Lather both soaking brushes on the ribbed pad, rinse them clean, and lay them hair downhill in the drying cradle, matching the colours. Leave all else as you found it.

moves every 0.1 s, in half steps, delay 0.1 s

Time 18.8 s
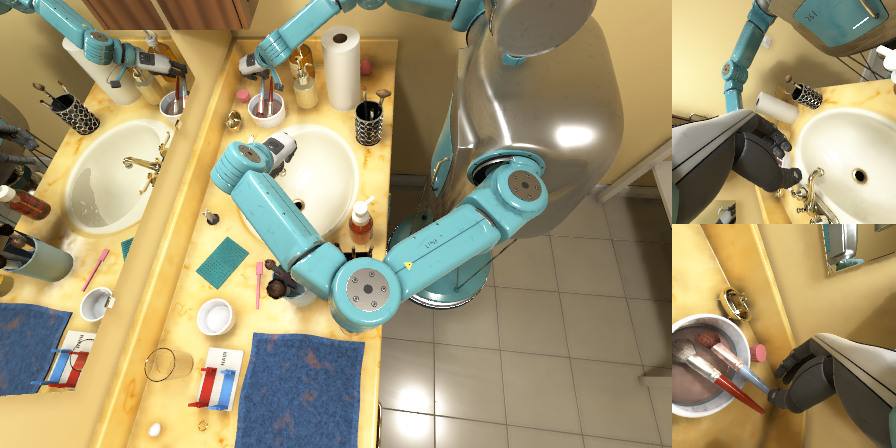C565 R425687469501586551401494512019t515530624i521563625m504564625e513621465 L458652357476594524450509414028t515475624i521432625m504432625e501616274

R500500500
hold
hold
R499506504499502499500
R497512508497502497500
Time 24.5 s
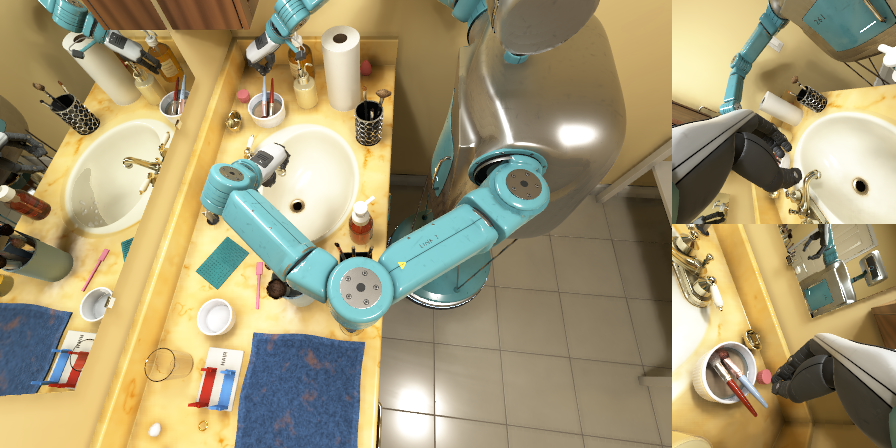C565 R435673457487594531404496472000t514542624i521551626m504550625e526611483 L454657355486594530453521414028t515475624i521432625m504432625e500621276

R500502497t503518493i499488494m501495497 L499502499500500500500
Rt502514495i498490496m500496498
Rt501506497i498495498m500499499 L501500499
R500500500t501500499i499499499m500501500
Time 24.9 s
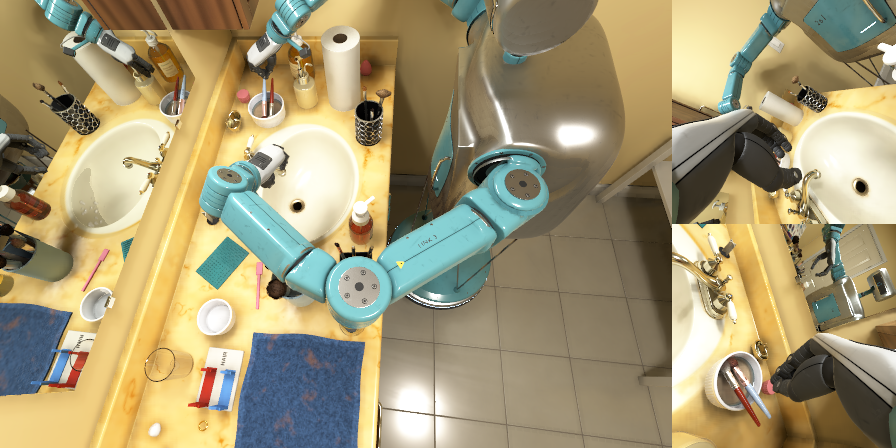C565 R436672454486595530406497466000t514544624i522550625m504549625e526610483 L454657355487594530453521414028t515475624i521432625m504432625e500621276

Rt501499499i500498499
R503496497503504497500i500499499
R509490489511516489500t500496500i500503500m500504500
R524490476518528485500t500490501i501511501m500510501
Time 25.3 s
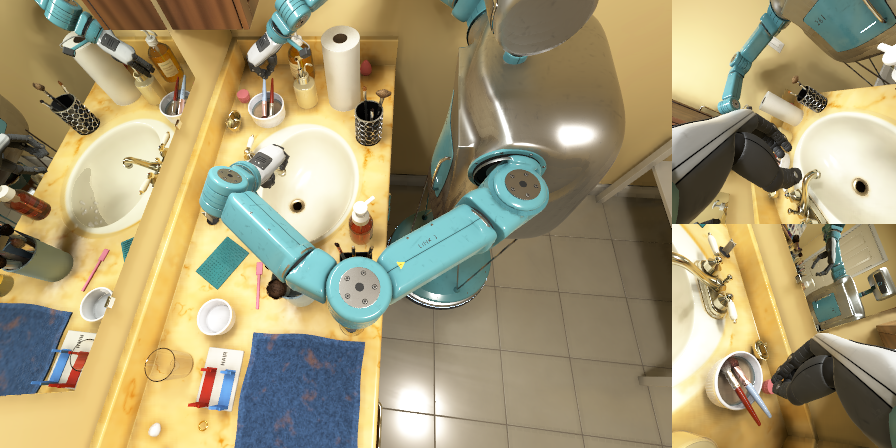C565 R436671454487594530406498467000t514542623i522551625m504550625e526609482 L454657355487594530453521414028t515475624i521432625m504432625e500621276

R558504457527532496500t500487501i501515502m500513501
R588522447530530513500i500510500
R601540445528520531500t501495500e492482477
R598554451524510544500e479516476
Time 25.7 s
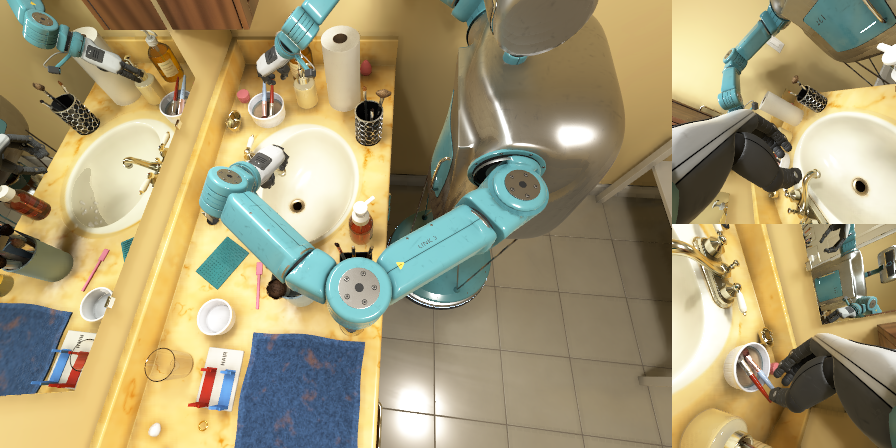C565 R448672447497588548401503488018t514530624i522564627m504562626e523603475 L454657355487594530453521414028t515475624i521432625m504432625e500621276

R586570462517502551500e472560486
R554570481507498547500t500501501i499499500e475586497
R484546518493500518500e501566527
R422518555486504489500
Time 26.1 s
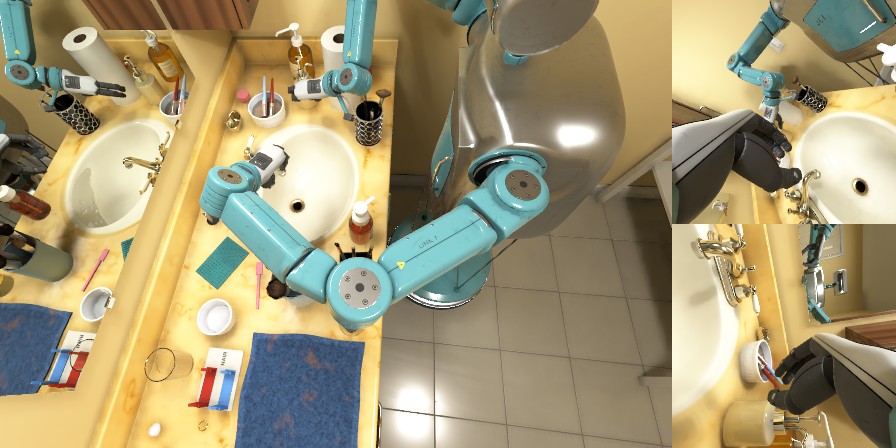C565 R464685439471576558405471490020t515529624i522564625m504564626e518613472 L454657355487594530453521414028t515475624i521432625m504432625e500621276

R396500572482508473500
R392494570479508467500
R394490566479506467500e492494486
R399492563480504469500
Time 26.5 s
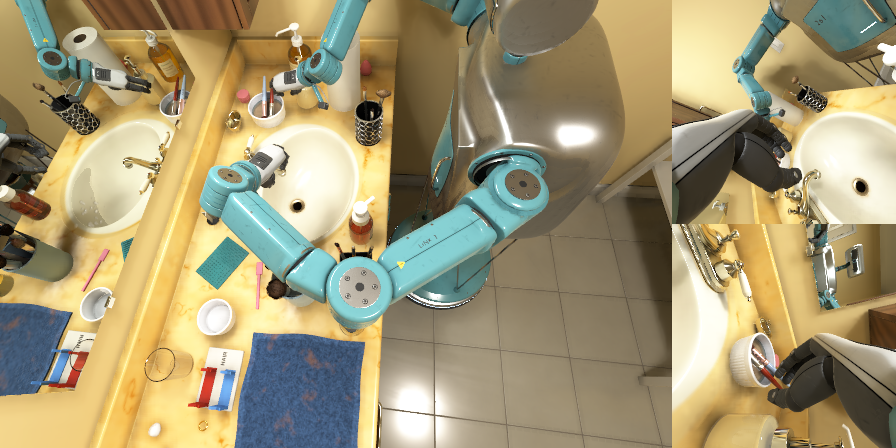C565 R446687452486585550401485498019t515530625i521563625m504564626e521616477 L454657355487594530453521414028t515475624i521432625m504432625e500621276

R412494556483504474500
R428500549485504479500
R449510539489502486500
R467514530493500490500
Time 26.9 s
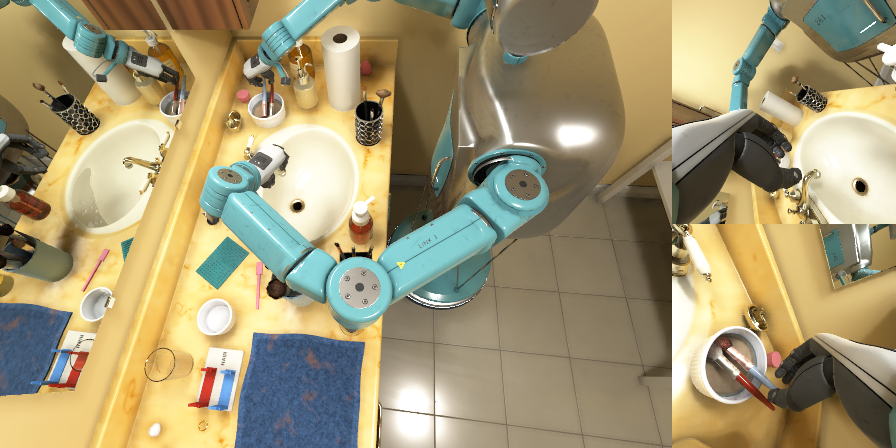C565 R428687463506592540400505503019t515530625i521563625m504564626e515620469 L454657355487594530453521414028t515475624i521432625m504432625e500621276

R484510515
hold
hold
hold
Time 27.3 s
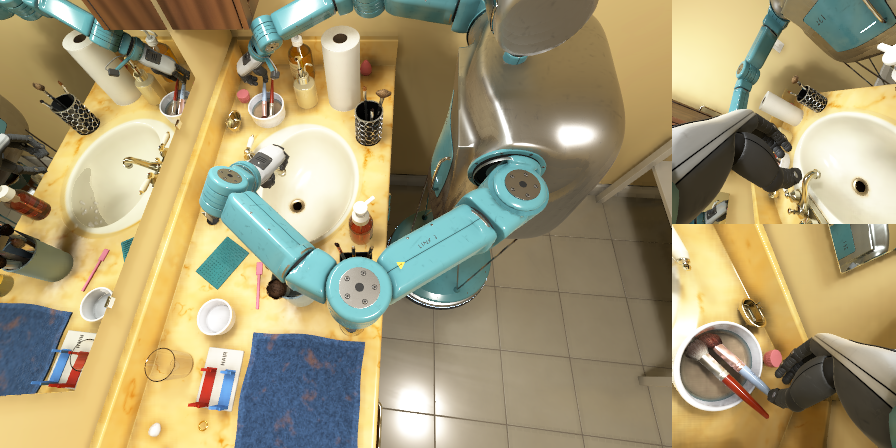C565 R424689467510592537401510502019t515530625i521563625m504564626e512625464 L454657355487594530453521414028t515475624i521432625m504432625e500621276

R499508501506506503500
R500516503510510504500
R501520504
R503520509503502500500
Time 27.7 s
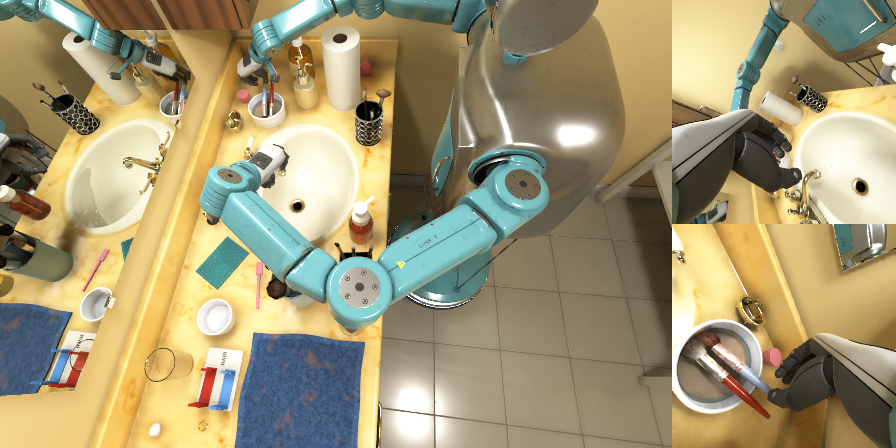C565 R424690467510591540401508506019t515530625i521563625m504564626e512626463 L454657355487594530453521414028t515475624i521432625m504432625e500621276

R503522511
R503520509
R501514507
R500512506
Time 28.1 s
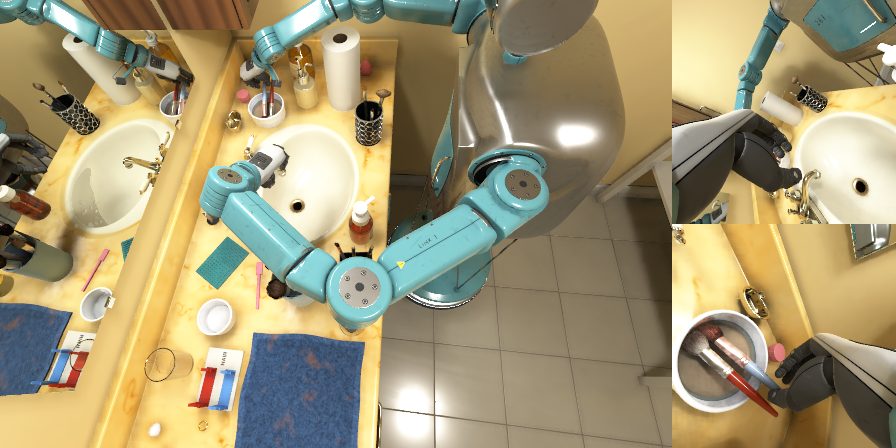C565 R425695469511591541401508507019t515530625i521563625m504564626e512628463 L454657355487594530453521414028t515475624i521432625m504432625e500621276

hold
hold
hold
R503500500t500504500i500497500m500497500
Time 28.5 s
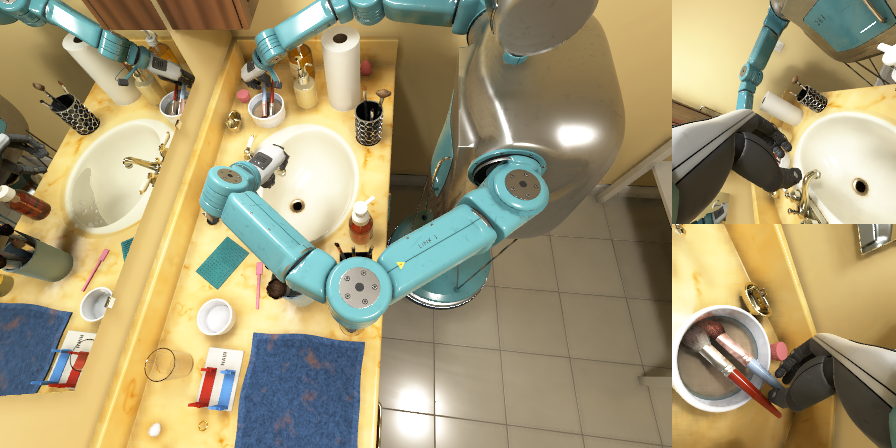C565 R425696470511591541401508507018t515530625i521563625m504564626e512629463 L454657355487594530453521414028t515475624i521432625m504432625e500621276

R506500500t500506500i500495500m500494500
Rt500506500i500494500
Rt500506500i500494500m500494500
Rt500501500i500499500m500494500
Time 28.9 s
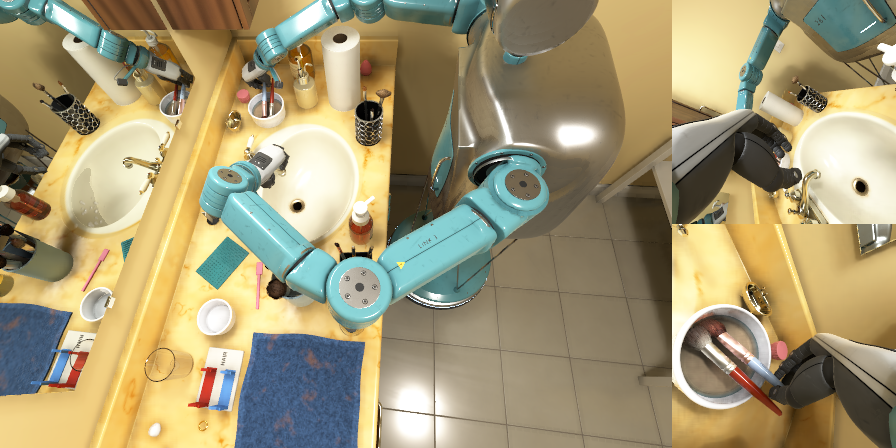C565 R425696470510591541401508507010t515535625i521559626m504559626e512629464 L454657355487594530453521414028t515475624i521432625m504432625e500621276

Rt500501499m500496499
Rt501510497i500494498m500498498
Rt502518494i500489496m500497497
Rt502523492i499487495m500495497
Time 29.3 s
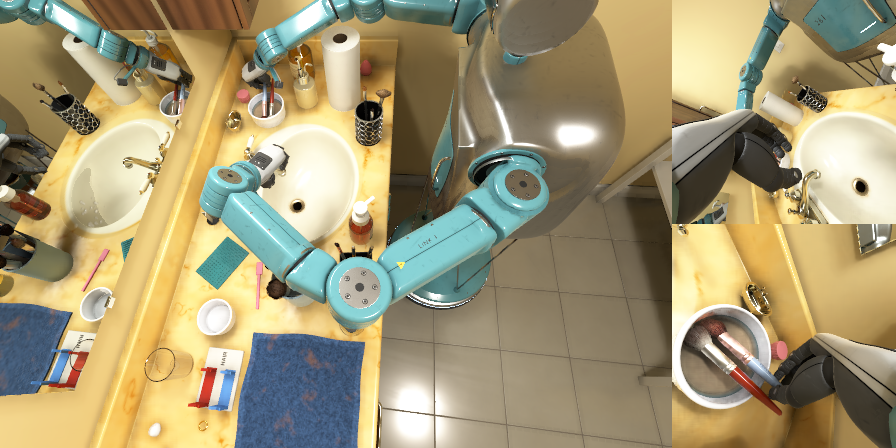C565 R425696470510591541401508507008t515534625i521558626m504556626e512629464 L454657355487594530453521414028t515475624i521432625m504432625e500621276

Rt502521492i499487495
hold
hold
R501476507504500504500m501494497 L497504500501500499500
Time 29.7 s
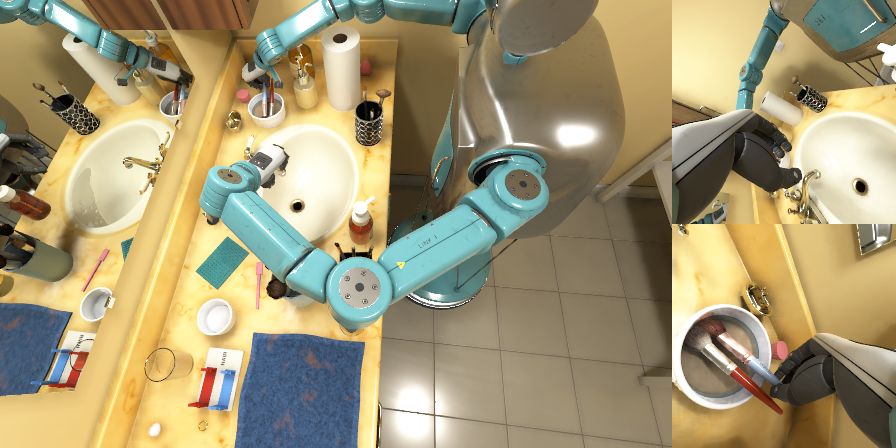C565 R425696470510591541401508507005t515537625i521557626m504557625e512629464 L454657355487594530453521414028t515475624i521432625m504432625e500621276

R501450513507500507500e511458520 L496506499501500496500
R503430511510496513500 L494506497501500496500
R507424499511488514500 L494508497501500496500
R523422472513470513500 L494508497503498494500
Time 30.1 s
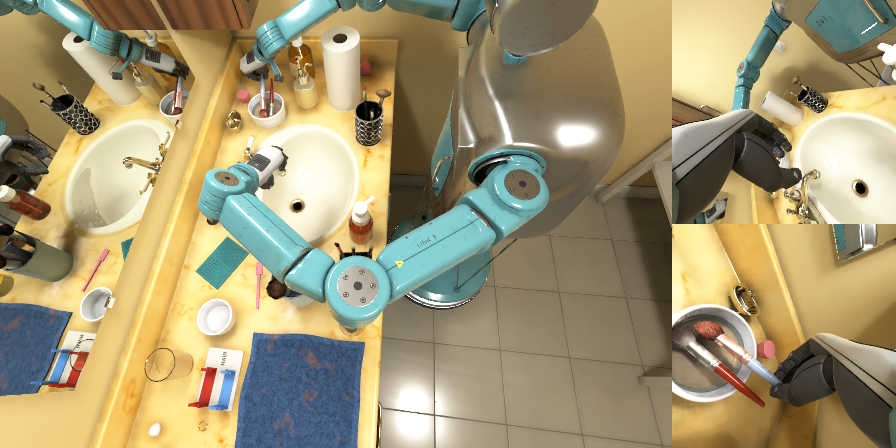C565 R425687472505589545400502506005t515537625i522557626m505557625e514622468 L453658355489594531454523414028t515475624i521432625m504432625e499622277

R536426442514454511500 L494508497
R542438414510442510500e542442543 L496508499503500497500e501504501
R540452396504438504500 L496508499503500497500e494506506
R532468384497442497500 L493508499503500494500
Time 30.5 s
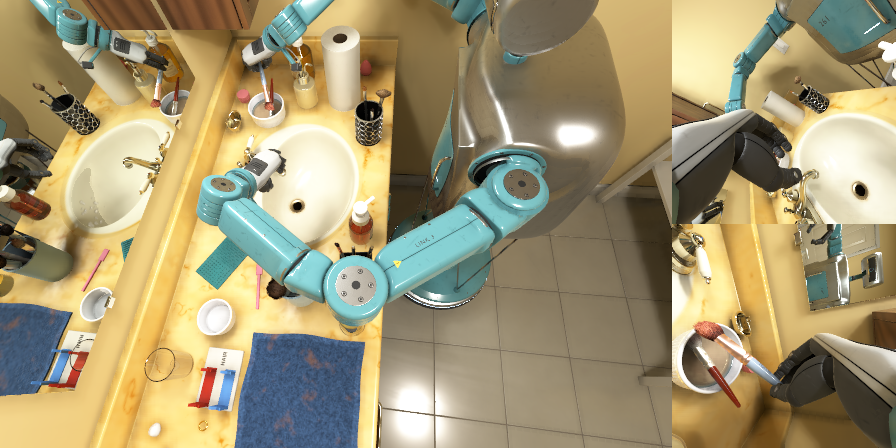C565 R431672461482584551403493476005t515537625i522557626m505557625e523609478 L452660355491594533455526414028t515475624i521432625m504432625e499623278

R522480380489446491500e504482496 L493508499
R511484377482452487500e487484476 L493506499501498496500
R505490374479458484500 L497508497
R499496374476462484500 L497508500501500499500
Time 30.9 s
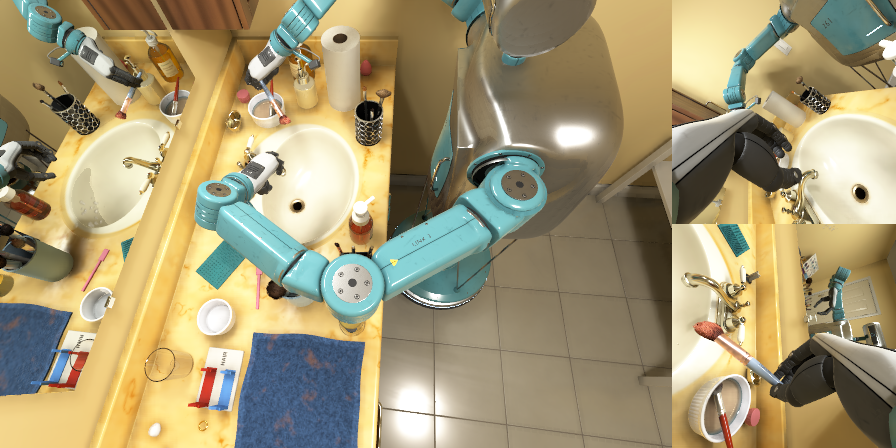C565 R436667436468588535420494441005t515537625i522557626m505557625e524604477 L451662354495594535456529415028t515475624i521432625m504432625e498625279

R498504376476466484500 L499510501
R496506377477468489500 L499508504
R501510376479468490500e464542449 L500506503
R504512376480468494500e466546446 L499506501
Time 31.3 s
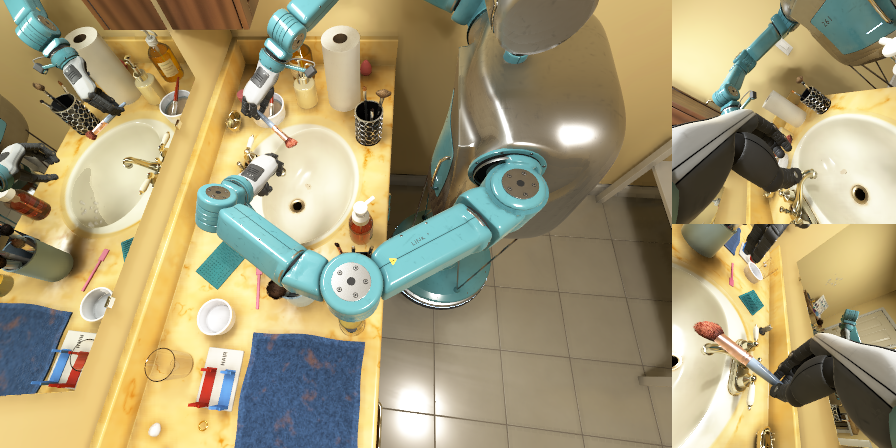C565 R436667408472595512437491423005t515537625i522557626m505557625e517609468 L451663355495594535457530415028t515475624i521432625m504432625e498626280

R505512377480470497500e469548443 L499508501
R506514378480472500500e473554442 L500508503
R509516384482472501500e476552436 L500508503
R509514401486476503500e485548445 L499506501
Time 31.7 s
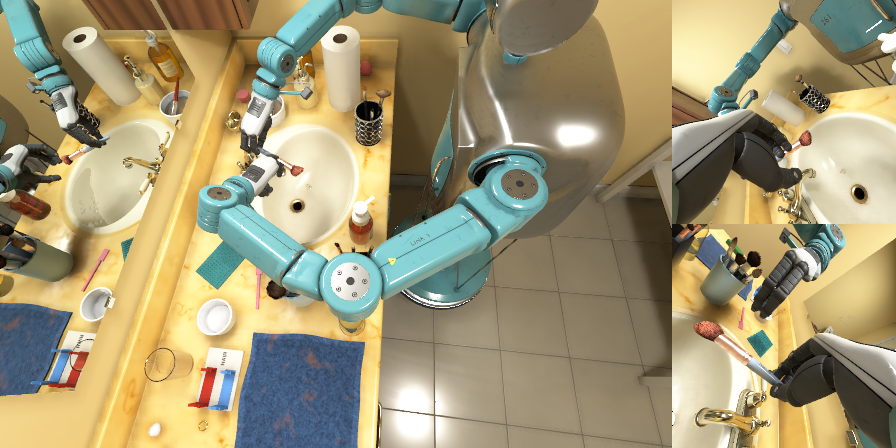C565 R437669381474596492455481413005t515537625i522557626m505557625e510619456 L451665355495594535457530415028t515475624i521432625m504432625e497627280

R508510425490482504500e492536458 L499506501501500499500
R504508459494490503500t503519493i499486495
hold
R500500500499500501500
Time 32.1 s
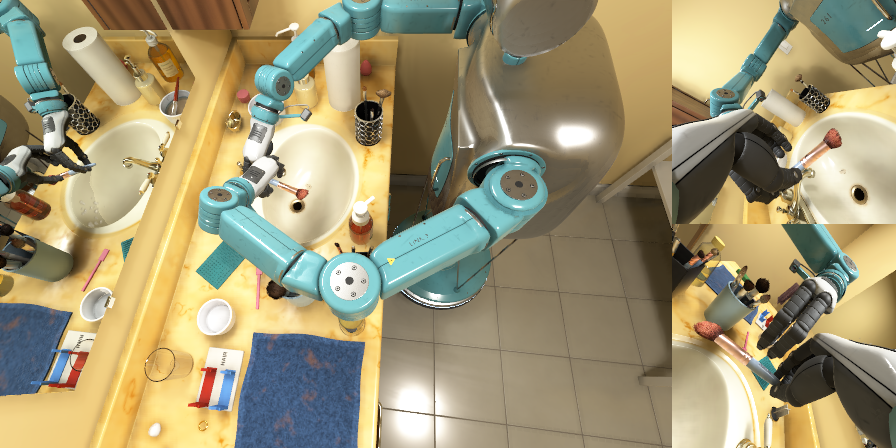C565 R439672364474595482467474409005t515537625i522557626m505557625e507627446 L450666355496593536457531415028t515475624i521432625m504432625e497627280

hold
L500502500
hold
hold
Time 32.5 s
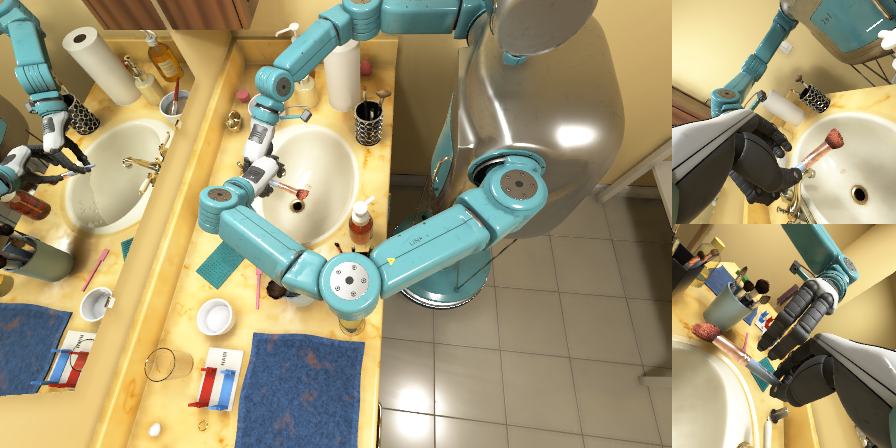C565 R439672364474595481468473409005t515537625i522557626m505557625e507627446 L450666355496593536457531415028t515475624i521432625m504432625e497627280

L501508504500494503500t500498500i500501500m500501500
L503518506501492504500t500493499i500504499m500502499
L503524509501494504500t500498500i500502500m500501500
L499526510t500501500
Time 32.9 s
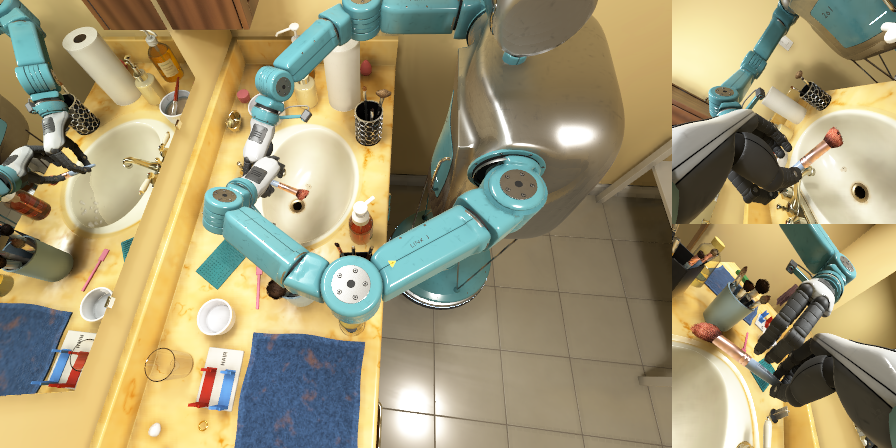C565 R439672364474595481468473409005t515537625i522557626m505557625e507627446 L450668356493593536459530414025t515472624i521433625m504433625e498628279

L499524510i500499500
L499522507i500499500
L499516507
Rt504520493i498486494 L497512506
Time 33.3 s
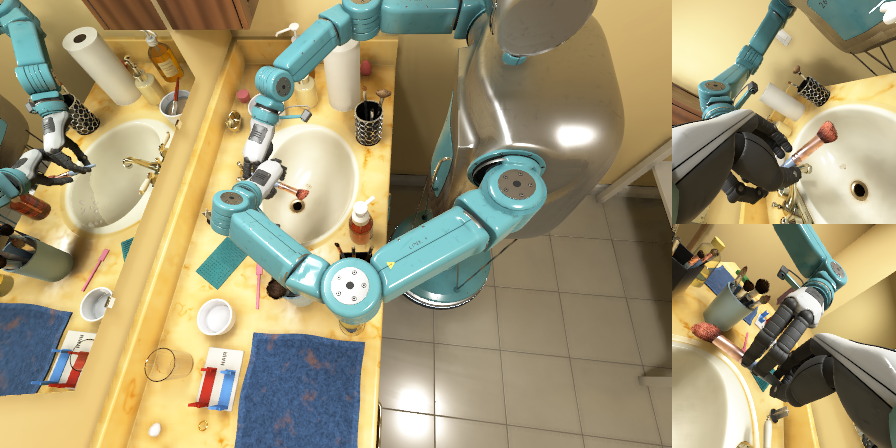C565 R439672364474595481468473409005t515537625i522557626m505557625e507627446 L450673358492593536460530414025t515473624i521434625m504433625e498631279

hold
hold
hold
Lt500496500i500504500m500505500
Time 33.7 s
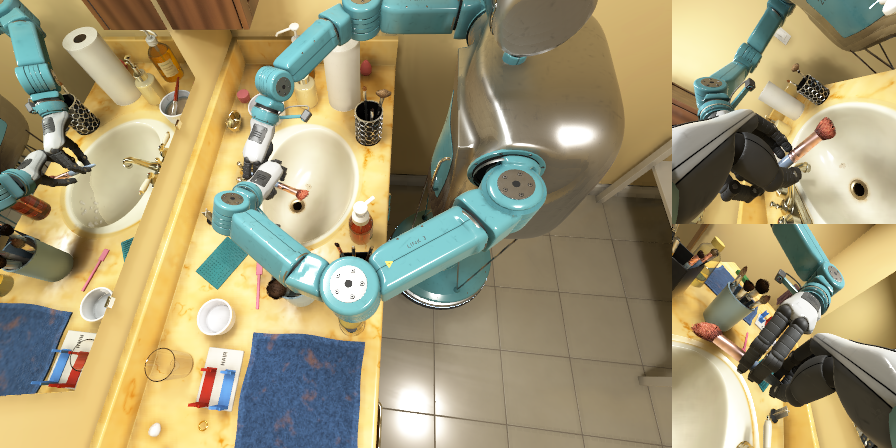C565 R439672364474595481468473409005t515536625i522557626m505557625e507627446 L450675359492593536460530414025t515473624i521433625m504433625e497632280

hold
Lt500496500i500504500m500505500
Lt500496500i500505500m500505500
Lm500505500
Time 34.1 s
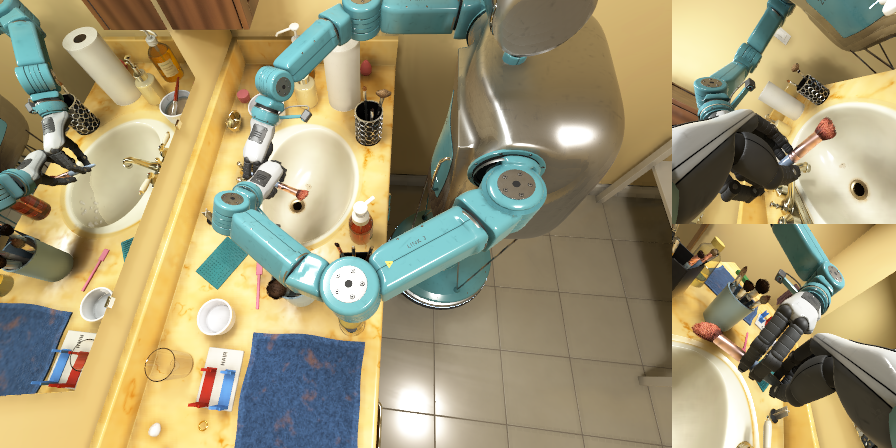C565 R439672364474595481468473409005t515536625i522557626m505557625e507627446 L450675359492593536460530414017t515470624i521437625m504438625e497632280

Lt500497500i500505500m500505500
Rm500495498 Lt500501500i500505500m500500499
Lt500494498i500503498m500503498
Lt501487496i499506497m500505498
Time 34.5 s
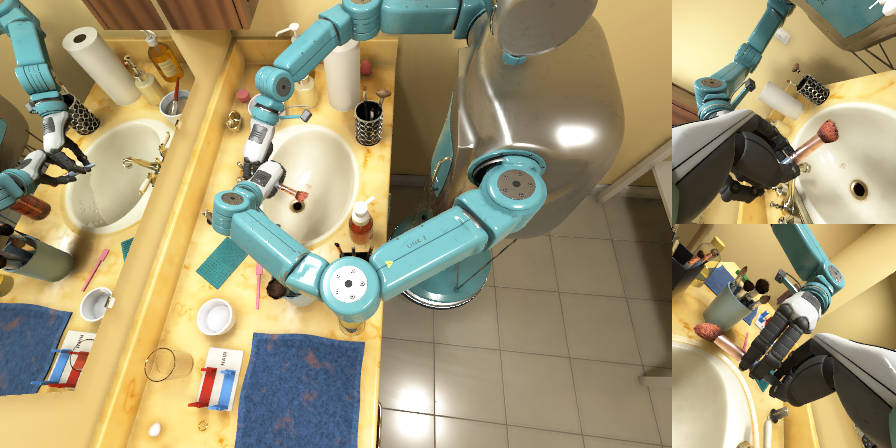C565 R439672364474595481468473409005t516536625i522557626m505557625e507627446 L450675359492593536460530414013t515469625i521441626m504441626e497632280

Lt502480494i499509496m500506498
Lt502482494
Li500511496m500507497
hold
